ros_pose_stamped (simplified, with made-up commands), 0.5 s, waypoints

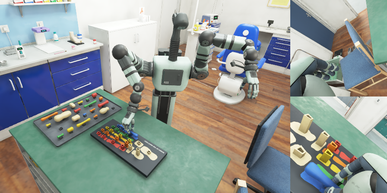R 488 -274 49, 15 17 -97, 76 -65 1, 2, tips 13 28 105, 13 49 106, 6 38 53, -9 36 47. L 436 352 318, 0 0 -100, -100 0 0, 81, tips 13 10 103, 18 -89 104, 3 -89 105, -11 -90 102. Base. Camera 1265 -235 796, -84 4 -54, 1 100 5
right_pose: {position: {x: 0.4884, y: -0.2742, z: 0.0495}, orientation: {x: -0.903, y: -0.415, z: -0.105, w: 0.045}}
right_gripper: {position: 0.0023}
right_thumb: {thumb_x: 0.0131, thumb_y: 0.0282, thumb_z: 0.1046}
right_index: {index_x: 0.0132, index_y: 0.0485, index_z: 0.1056}
right_middle: {middle_x: 0.0057, middle_y: 0.0376, middle_z: 0.0531}
right_ring: {ring_x: -0.0086, ring_y: 0.0357, ring_z: 0.0472}
left_pose: {position: {x: 0.4358, y: 0.3522, z: 0.3181}, orientation: {x: 0.707, y: -0.707, z: -0.001, w: 0.001}}
left_gripper: {position: 0.0806}
left_thumb: {thumb_x: 0.0126, thumb_y: 0.0103, thumb_z: 0.1033}
left_index: {index_x: 0.0177, index_y: -0.0890, index_z: 0.1043}
left_middle: {middle_x: 0.0034, middle_y: -0.0895, middle_z: 0.1053}
left_ring: {ring_x: -0.0105, ring_y: -0.0901, ring_z: 0.1021}
base: {forward: 0.0000, left: 0.0000, turn_left: 0.000}

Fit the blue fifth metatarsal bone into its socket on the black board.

right_pose: {position: {x: 0.4884, y: -0.2739, z: 0.0475}, orientation: {x: -0.903, y: -0.415, z: -0.105, w: 0.045}}
right_gripper: {position: 0.0046}
right_thumb: {thumb_x: 0.0131, thumb_y: 0.0272, thumb_z: 0.1046}
right_index: {index_x: 0.0132, index_y: 0.0497, index_z: 0.1058}
right_middle: {middle_x: 0.0057, middle_y: 0.0371, middle_z: 0.0532}
right_ring: {ring_x: -0.0086, ring_y: 0.0354, ring_z: 0.0479}
left_pose: {position: {x: 0.4358, y: 0.3523, z: 0.3180}, orientation: {x: 0.707, y: -0.707, z: 0.000, w: 0.001}}
base: {forward: -0.0001, left: 0.0000, turn_left: 0.000}
